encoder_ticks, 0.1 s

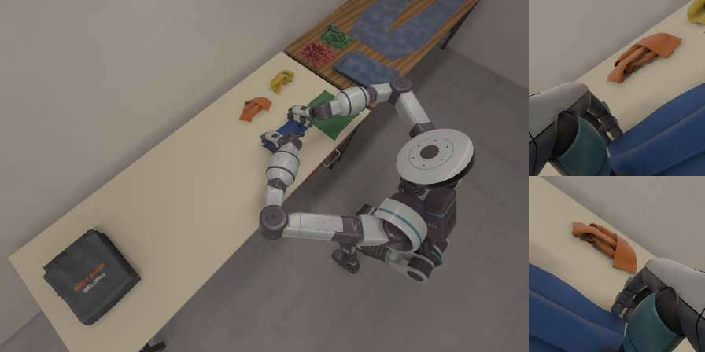R joints 119 45 -88 109 42 -72 73, 827 -121 836, 14 0 -99, 99 -1 14, 46, tips 21 25 153, 30 91 155, 6 92 154. L joints 127 43 -100 109 45 -67 78, 823 105 834, 13 0 -99, -99 1 -13, 47, tips 21 -24 153, 30 -91 155, 6 -91 155. Torso joints 292. Base. Camera 314 772 2178, 27 -33 -90, -74 -67 2
3399,2557,1042,3289,2526,1233,2875,46,21,25,153,30,91,155,6,92,154,3498,2538,914,3291,2555,1286,2937,47,21,-24,153,30,-91,155,6,-91,155,292,0,0,2048

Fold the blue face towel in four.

3400,2550,1040,3268,2527,1245,2867,47,21,25,153,30,91,155,6,92,154,3494,2530,916,3269,2555,1296,2927,47,22,-24,153,30,-91,155,6,-91,154,293,0,0,2048
